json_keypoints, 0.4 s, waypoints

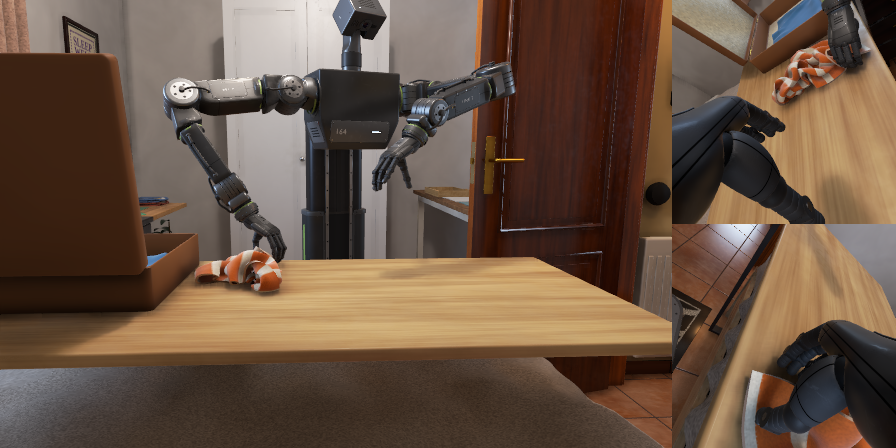R 274 -330 818, -1 -2 -100, 55 83 -2, 44, tips 13 11 105, 18 68 105, 4 68 105, -10 68 102, -23 70 92. L 448 -59 1011, 0 0 -100, -11 99 0, 81, tips 13 10 103, 17 -85 105, 3 -90 105, -11 -91 102, -23 -86 87. Base. Camera 1439 -585 1090, -92 35 -15, 36 93 0
{"right": {"points": [275.8, -328.1, 938.2, 256.6, -356.7, 818.9, 291.8, -303.3, 817.6], "thumb": [12.9, 11.4, 104.7], "index": [17.5, 67.9, 105.3], "middle": [3.5, 68.1, 105.2], "ring": [-10.2, 68.0, 102.4], "little": [-23.0, 69.5, 91.7]}, "left": {"points": [449.0, -59.2, 1131.2, 442.7, -9.3, 1011.2, 454.1, -109.2, 1011.2], "thumb": [12.6, 10.3, 103.3], "index": [17.2, -85.4, 105.4], "middle": [3.1, -89.5, 105.3], "ring": [-10.8, -90.5, 102.4], "little": [-23.0, -85.9, 86.8]}, "base": [0.0, 0.0, 0.000]}

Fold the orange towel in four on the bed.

{"right": {"points": [275.4, -327.9, 930.1, 256.3, -356.7, 810.8, 291.6, -303.2, 809.5], "thumb": [13.0, 11.2, 104.7], "index": [17.5, 67.7, 105.3], "middle": [3.5, 67.9, 105.2], "ring": [-10.2, 67.8, 102.3]}, "left": {"points": [449.3, -59.4, 1130.9, 442.7, -9.7, 1011.0, 454.5, -109.0, 1010.9], "thumb": [12.7, 9.6, 103.6], "index": [17.4, -89.2, 103.9], "middle": [3.2, -88.6, 105.1], "ring": [-10.8, -90.0, 102.5], "little": [-23.3, -87.9, 86.4]}, "base": [-0.1, 0.1, 0.000]}
